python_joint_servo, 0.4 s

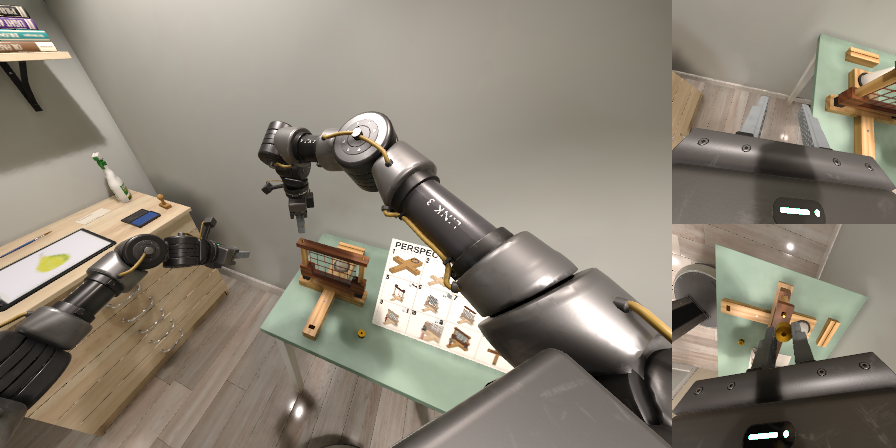R joints 105 -1 -128 44 -73 37 -118, 674 -143 1069, 0 0 -100, 97 -26 0, 21. L joints 65 19 -63 67 -48 -19 -112, 732 63 978, 50 -51 -70, -71 -71 0, 43. Torso joints 815. Base. Head -23 39. Camera 129 -31 1522, 71 -30 -63, -39 -92 0
right.servo_j([1.824, -0.026, -2.236, 0.776, -1.266, 0.651, -2.061])
right.gripper.move(0.021)
left.servo_j([1.133, 0.332, -1.099, 1.174, -0.837, -0.334, -1.951])
left.gripper.move(0.043)
torso.move(0.815)
base.move(0.000, 0.000, 0.000)
head.move(-0.398, 0.683)

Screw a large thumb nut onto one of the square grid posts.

right.servo_j([1.805, -0.029, -2.234, 0.773, -1.251, 0.636, -2.049])
right.gripper.move(0.000)
left.servo_j([1.132, 0.334, -1.098, 1.175, -0.837, -0.333, -1.951])
